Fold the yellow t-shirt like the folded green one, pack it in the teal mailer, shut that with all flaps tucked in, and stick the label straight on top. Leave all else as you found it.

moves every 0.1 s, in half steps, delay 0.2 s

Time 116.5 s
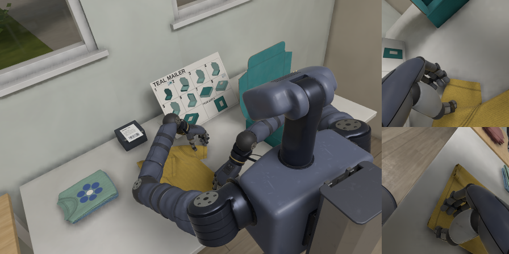C540 R505722409500600499418500443030t515524624i521569625m504570625r487570621l472572610e587669472 L478721477500600500418500443036t515478625i521428625m504427626r487427622l472425609e436683391

L498500499
hold
hold
hold
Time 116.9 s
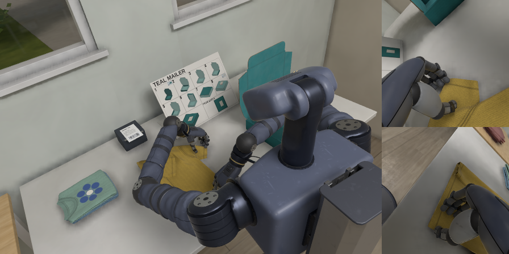C540 R505723409500600499418500443030t515524624i521569625m504570625r487570621l472572610e587669472 L478723477500600500418500443036t515478625i521428625m504427626r487427622l472425609e436683391

L498500499
R498500499
hold
hold
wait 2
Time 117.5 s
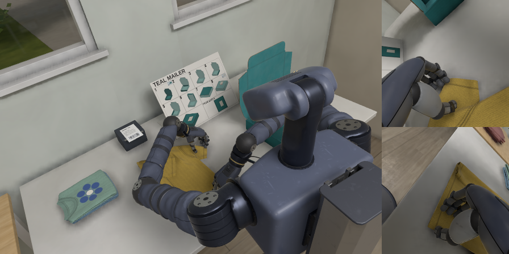C540 R505723409500600499418500443030t515524624i521569625m504570625r487570621l472572610e587669472 L478723477500600500418500443036t515478625i521428625m504427626r487427622l472425609e435683391

R500504500 L500504500i500501501
R500506500
R500506500 L500504500
R500506500
R500506500 L498506499
Li501499500
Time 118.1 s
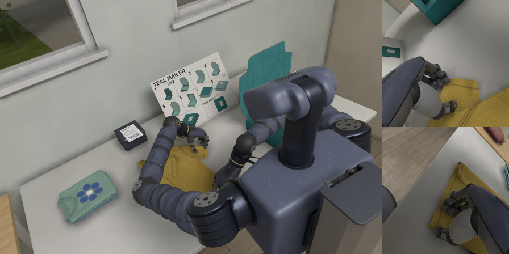C540 R504724409500600499418500443030t515524624i521569625m504569625r487570621l472572610e587670472 L478723477500600501418501443035t515478625i521428626m504427626r487427622l472425609e436684391

hold
Li500499499
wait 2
Ri500502501 Li500499500
Lt500501500
Rt500505500i500496500m500496500r500495500l500495500 Lt500495500i500503501m500506500r500505500l500505500
Ri500495500 L500506500
Rt500505500i500495500m500496500r500495500l500494500 Lt500495500i500504500m500506500r500505500l500505500
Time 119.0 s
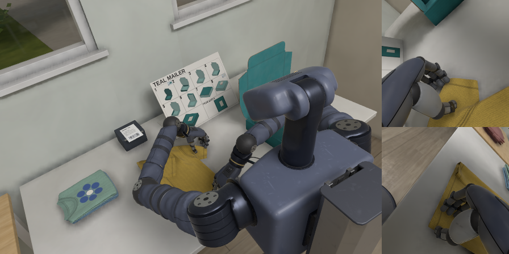C540 R504724409499600499418499443030t515524624i521568625m504569625r487570621l472572610e587670472 L478724477500600501418501443036t515478625i521428625m504427626r487427622l472425609e436684391

Rt500504500i500495500m500496500r500495500l501494500 Lt500495500i500506500m500506500r500505500l500505500
R501508502t500504500i500495500m500496500r500495500l501494500 Lt500495500i500506500m500506500r500505500l500505500
Rt500504500i500495500m500496500r500495500l500494500 L498506499t500495500i500505500m500506500r500506500l500505500
R502506501t500504500i500495500m500496500r500495500l500494500 Lt500495500i500506500m500506500r500506500l500506500
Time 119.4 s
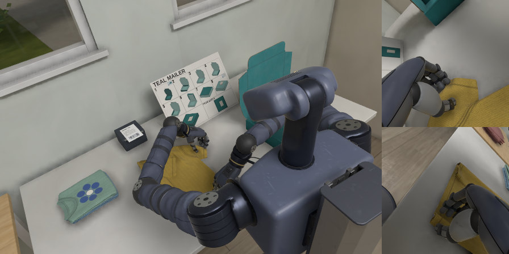C540 R504724409499600499418499443019t515530624i521563626m504564625r487564622l472565610e587670472 L478724477500600501418501443025t515473625i521431625m504435626r487434622l472431609e436684391

Rt500504500i500495500m500496500r500495500l500494500 L498506499t500495500i500506500m500506500r500506500l500506500
Rt500504500i500494500m500496500r500495500l500494499 Lt499494500i500506500m500506500r500506500l500506500
Rt500505500i500494500m500496500r500495500l500494499 Lt499494499i500506499m500507499r500506500l500506500
Rt500505500i500494500m500496501r500495500l500494500 Lt500493499i500506500m500507499r500506500l500506500
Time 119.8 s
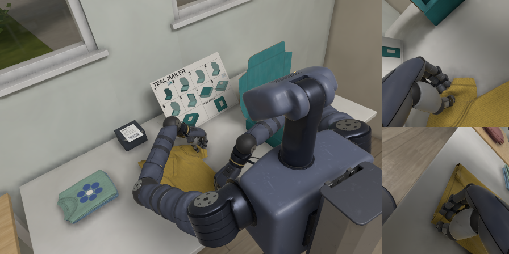C540 R504724408499600499418499443009t515534624i521557626m504559625r487557622l472557610e586670472 L478724477500600501418501443012t516467625i521439626m504443626r487441622l472439609e436684391

Rt500506500i500493499m500495500r500495500 Lt500493499i500505500m500507499r500506500l501506500
Rt500507500i500498499m500495500r500495500 Li500506500m500506499r500506500l501506500
Rt500508499m500494499r500496500 Lt500498499i500507499l500505500
R501506502t500504498m500494499 Lt501488497i500506498m500505498
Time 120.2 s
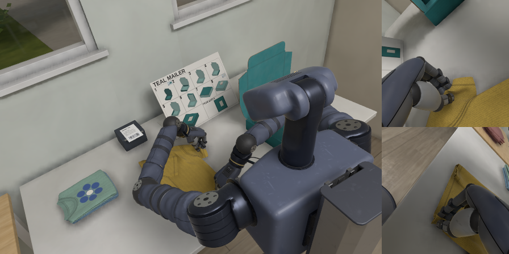C540 R504724408499600499418499443002t515537625i521553626m504554626r487551622l472550610e586670472 L478723477500600501418501443003t515464625i521444626m504448626r487449622l472446610e436684391

Rt501513496i500492498m500497499 Lt502471489i499514494m501509495
Rt503529488i499484494m501493496 L498506499t505457478i498521489m502512493
Rt505544478i497477489m501490494 Lt506454473i497524487m502514491
Rt506547473i494475487m501488493 Lm503514492
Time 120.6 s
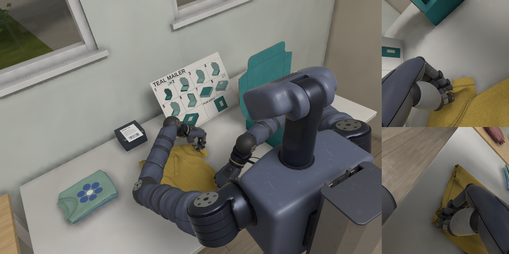C540 R504724408500600499418499443000t515536626i521551626m504551626r487547622l472549609e586670472 L478723477500600501418501443001t515465626i521447626m503450627r487453622l472451610e436684391

Rt506545473 Lt506456474
Ri495475487
R502508501 Li497526487
R502508501
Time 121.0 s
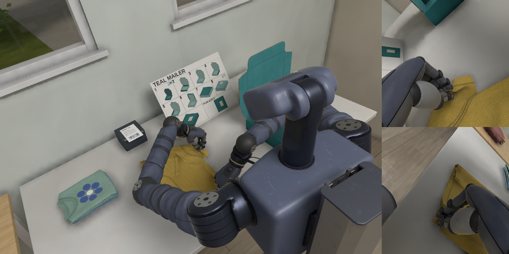C540 R504724409500600500418499443000t514541625i523551626m506551625r487547622l472549609e586670472 L478723477500600501418501443000t516461625i521446626m504451626r487453622l472451610e435684391

Rt507544474i496474486
hold
hold
R501506502 Lt505456474
hold
R500506500
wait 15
R502500501 L498492499
R500494500501500498500 L494474498
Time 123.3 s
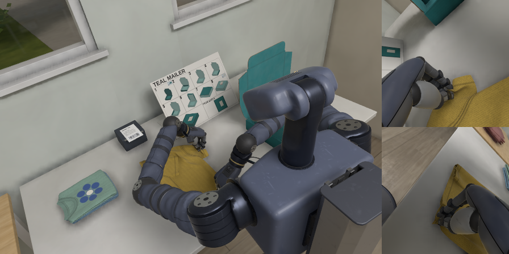C540 R504724409500600499418499443000t514542625i522552626m507552626r487547622l472549609e586670472 L478723477500600501418501443000t516460625i522446626m504451626r487453622l472451610e435684391

R498488499 L490460499
R499484498502502499500 L488454497
R499484498503502497500 L483454493
R497484497504500495500 L475452493501500496500
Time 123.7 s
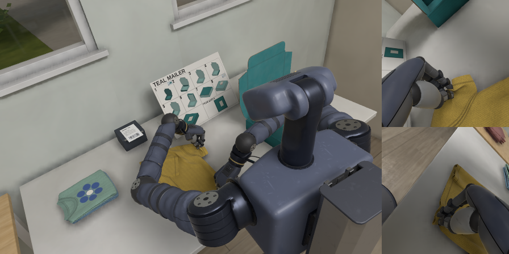C540 R504723409500600500418500443000t514542625i522552626m507553626r487547622l472549609e586669473 L477720477500600500418500443000t516460625i522445627m504451626r487453622l472451610e434681391

R493486494504500493500 L466454488504500493500
R492488493507500492500 L461456484507500492500
R490488493507500490500 L456462481507500490500
R490490491507500490500 L456470481505500489500
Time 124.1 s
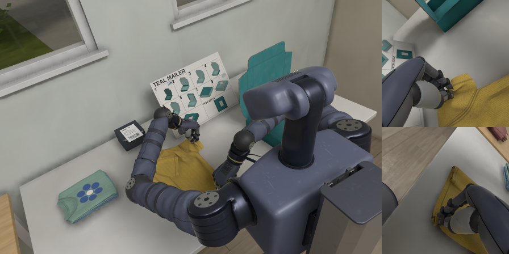C540 R504719408504600503418505443000t514542625i522552626m507553626r487547622l472549609e582666473 L472708475503600502418503443000t516459625i522445627m504451626r487453622l472451610e431678389

R490494491507500490500 L458478480505500489500
R488494492507500490500 L461482478507500490500
R488496492507500490500 L462488479507500490500
R490498491505500491500 L468492482505500491500
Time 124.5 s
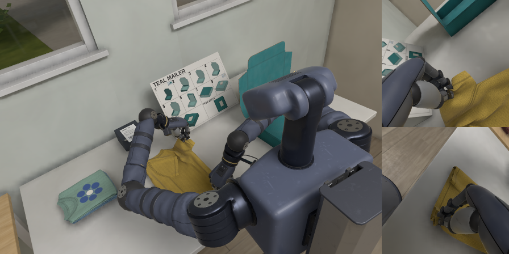C540 R502717407512599508419514444000t514543625i522553626m507553626r487547622l472549609e573662472 L462701471511599507419513443000t517459625i522445627m504451626r487453622l472451610e426678382

L482498491
L494498498
R502500501 L502500501500500500500
hold
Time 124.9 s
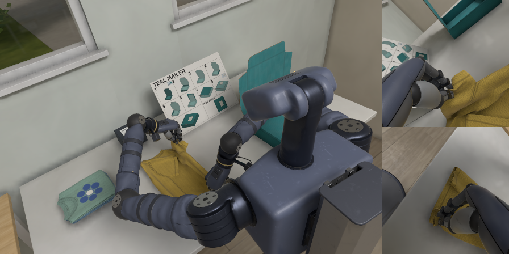C540 R500716405518598512420521444000t514543625i522553626m507553626r487547622l472549609e566660471 L456699468517598511420520444000t517459625i522445627m504451626r487453622l472451610e423679376

hold
hold
hold
hold
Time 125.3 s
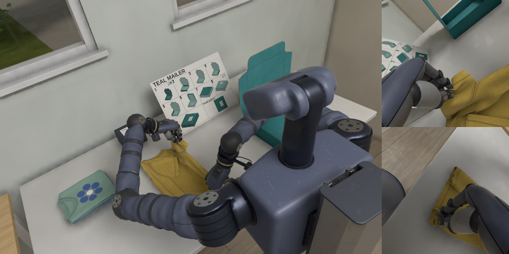C540 R500716406518598512420521444000t514543625i522553626m507553626r487547622l472549609e566660471 L456699468517598511420520444000t517459625i522445627m504451626r487453622l472451610e423679376

hold
hold
hold
hold
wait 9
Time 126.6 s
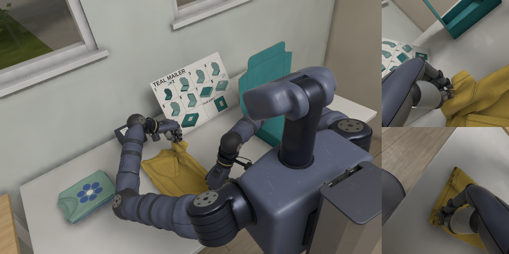C540 R500716406518598512420521444000t514543625i522553626m507554627r487547622l472549609e566660471 L456699468517598511420520444000t517459625i522445627m504451626r487453622l472451610e423679376

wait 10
R497500497503500497500 L489500495502500499500
R492500493506500495500 L477502487506500495500e488500478
R488500490506500493500 L466506480507500492500
R488502490507500492500 L461508476507500490500
R488502490507500492500 L460514474507502490500
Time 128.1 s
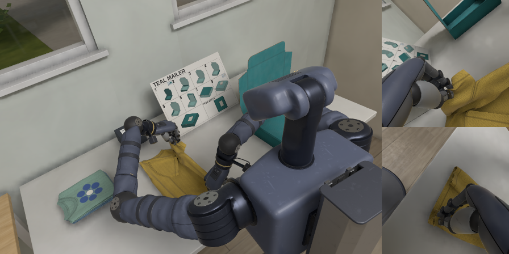C540 R499716405520597514420525445000t514543625i522553626m507554627r487547622l472549609e564659470 L453699466519597514420523444000t517459625i522445627m504451626r487453622l472451610e422679374

R486502490507500490500 L462520474508502488500
R488506490508500488500 L459528476508500488500
R488510490508500488500 L459536476508500488500
R488512490508500488500 L465542477510500488500
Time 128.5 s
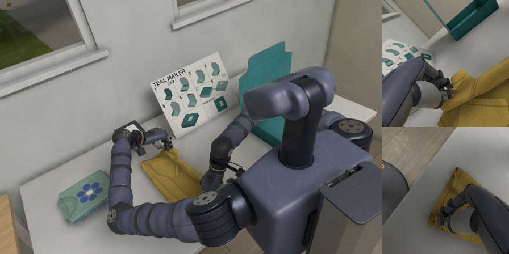C540 R496716403526595519422532446000t514543625i522553626m508554627r487547622l472549609e555657467 L445702461527595518422532446000t517459625i522445627m504451626r487453622l472451610e420682366

R490510491508500488500 L470544481510500488500
R492510493507500490500 L473542484507500490500
R492510493507500492500e474508482 L479538486505500491500
R493510494506500493500e480518484 L484532489505500491500
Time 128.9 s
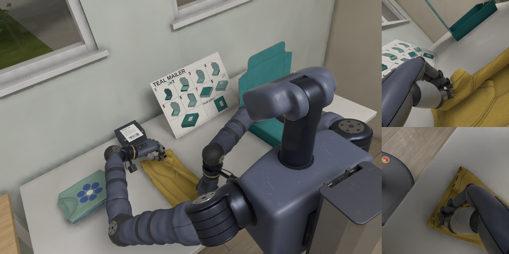C540 R494719401536590525426544449000t514543625i522553626m508554627r487548622l472549609e547656462 L437712456536590526426544449000t517459624i522445627m504451626r487453622l472451610e421688360

R497508497506502493500e485518487 L490524493504500493500
R499504498e493514494 L495514496
Re497504497
hold
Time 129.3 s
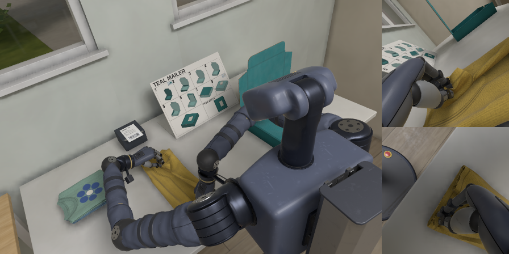C540 R493721401541586529429550451000t514543625i522553626m508554627r487548622l472549609e542658459 L434719453541586529429550451000t517458624i522444627m504451626r487453622l472451610e422691358

hold
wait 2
L500500500502500501500
hold
hold
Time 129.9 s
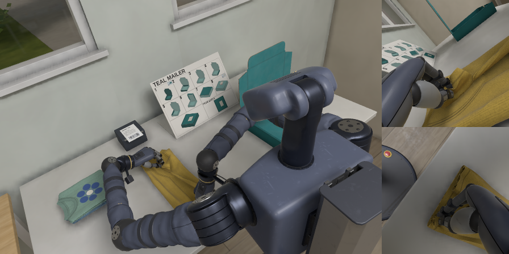C540 R492721401541586529429550451000t514543625i522553626m508554627r487548622l472549609e542659458 L434719453541586529429550451000t517458624i522444627m504451626r487453622l472451610e423692358

R502500501t506536479i497477489m497487493r500502500l500502500 L501500502t504464480i497524489m501511494r500497500l500497500
Rt503514492i498493496m497499496r500511501l499507500e506516502 L505500506t501486493i498508496m500497498r500492500l498490501
R504500501t502489499i499512500m498513499r500515500l499518501 L507500506t499511500i499488500m500483499r499483500l499478501
Rt503481500i500516500m500513499r500515499l500520500e504520499 L505500504t498519500i499487498m501480499r500483500l500483500
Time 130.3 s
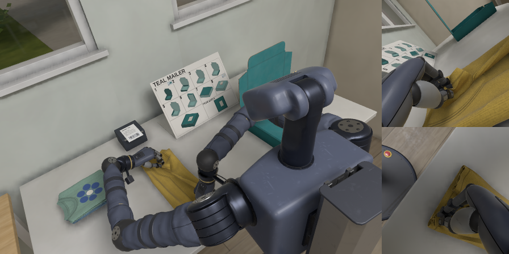C540 R493721401541586529429550451000t513543624i521553626m504554627r487550622l472551609e542659459 L434719454541586529429550451000t517459624i522444627m503451626r487451622l472449610e423692358

R503500503500500500500t503478501i500517499m500514500r501510498l501513499e506524500 L505500504t498522501i500486498m501484499r501489499
Rt500487501i500508499m500506500r501508499l501506499e506524500 L506500502t499512500i500493499m500493500r501492500l502495499
Rt500497500i500502499m500502500r500504500e503522497 L506498502t500503500i500498500l501496499
R502500501i500499500m500499500
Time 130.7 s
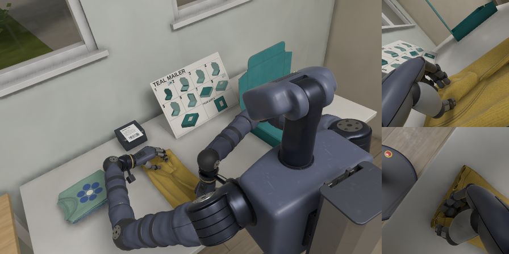C540 R493721401541587529429550451030t515525624i521570625m504569625r488567621l472570609e544664459 L435719455541586529429550451031t515476624i521430625m504430625r487434621l471431610e423692359

Re502512499
Rt500502500i500501500r500497500l500497500
R500498500t500506500i500499500m500499500r500496500l500496500 L502496501
R500494500t500510498i500496499m500498499 L500494500
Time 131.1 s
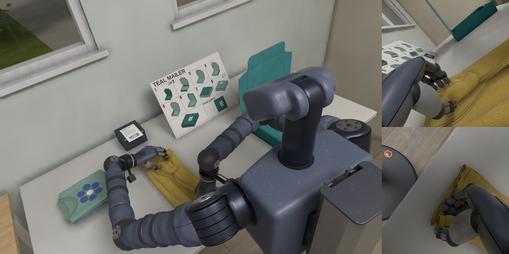C540 R493721401541587528429550451031t515524624i521570625m504569625r487570621l472572609e544667458 L436719455541586529429550451033t515477624i521429625m504429625r487430622l472427609e423692359

Rt500509498i500495499r500498500l500498500 L500494500
Rt500504499m500498500r500498500l500498500
Rt500499501i500500501r500498500
Rt500497501r500498500l500498500
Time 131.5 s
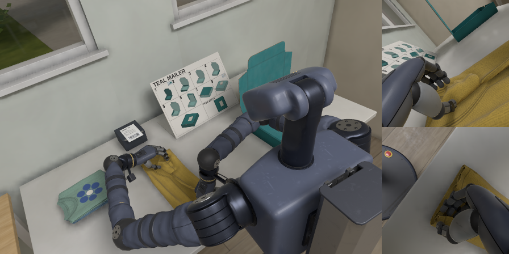C540 R493720401541587529429550451018t515534622i521566624m504568624r487566621l472567609e544667458 L436718455541586529429550451033t515477624i521429625m504429625r487430622l472427609e423692359

Rt500497501r500498500l500498500
R498492499499500502500m500499500r500498500l500498500 L498494499498500501500
R493474496496500507500 L495476496496500505500
R490458493490500512500r500499500l500499500 L492458493493500508500
R490446493487498515500t500495501i500501500m500502501r500505500l500505500 L490446491490500512500e479462500
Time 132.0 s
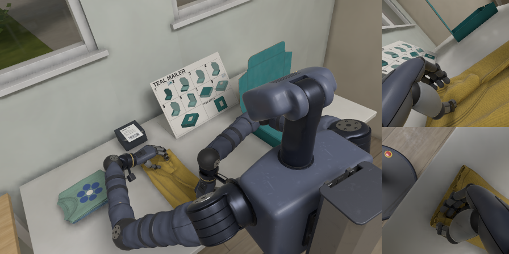C540 R493719401541587529428550451021t515531624i521567625m504566625r487563621l472565609e544667458 L436717455541587529429550451033t515477624i521429625m504429625r487430622l472427609e423692359

R493442496487498517500t500494501i500503500m500504501r500508500l500508500 L489440488489502516500e477454500
R499444502486500521500m500503500 L486438483486500521500
R505448506485502525500 L488442478482500526500
R507452506483500524500 L493446473481500528500
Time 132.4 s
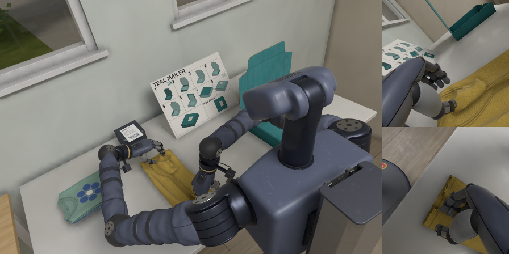C540 R491710399532592522425539447024t515528624i521567625m504567625r487565621l472567609e547665461 L434708453534591524425542448033t515477624i521429625m504429625r487430622l472427609e419684358

R510460509483500524500 L497452468482500526500
R512468510483500522500 L498460464483500524500
R514478510486500519500 L499468466486500521500
R513486512490500514500 L500478471489500518500
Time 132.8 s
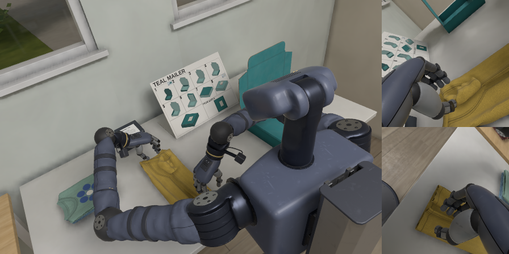C540 R491698400512599509419515444030t515525625i521569625m504569625r487570621l472572609e558666466 L431695446514599509419517444033t515477624i521430625m504429625r487430622l472427609e414674357

R512492510493500510500 L500488477490500512500
hold
L499498498
hold
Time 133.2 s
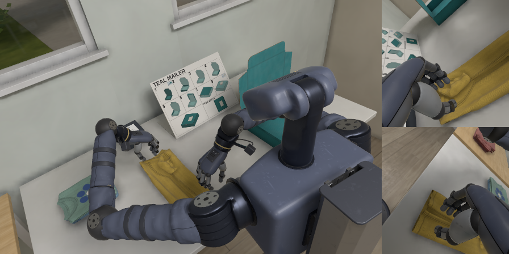C540 R493694402500600500418500443030t515525625i521569625m504569625r487570621l472572609e568670469 L430690439500600500418500443033t515477624i521430625m504429625r487430622l472427609e412669356

hold
L511508512496500507500
L522516523492500512500
L528522527491500516500
